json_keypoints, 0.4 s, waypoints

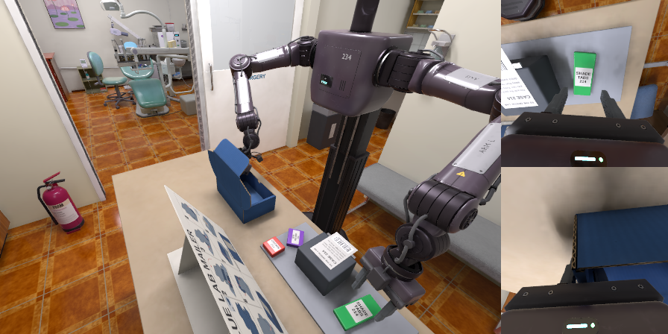R 538 -107 23, 51 1 -86, 0 100 1, 26. L 498 518 86, 20 -5 -98, 22 97 0, 63. Base. Camera 880 582 635, -45 -69 -57, -85 53 2
{"right": {"points": [476.4, -107.3, 126.2, 537.7, -129.4, 22.9, 537.6, -83.7, 23.2]}, "left": {"points": [473.7, 523.5, 203.5, 507.1, 558.1, 86.0, 488.5, 477.3, 86.2]}, "base": [0.0, 0.0, 0.000]}

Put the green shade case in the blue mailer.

{"right": {"points": [466.0, -118.5, 231.2, 517.2, -146.0, 122.7, 517.1, -91.2, 122.6]}, "left": {"points": [473.5, 522.7, 204.1, 507.1, 557.2, 86.6, 488.4, 476.4, 86.8]}, "base": [0.0, -0.1, 0.000]}
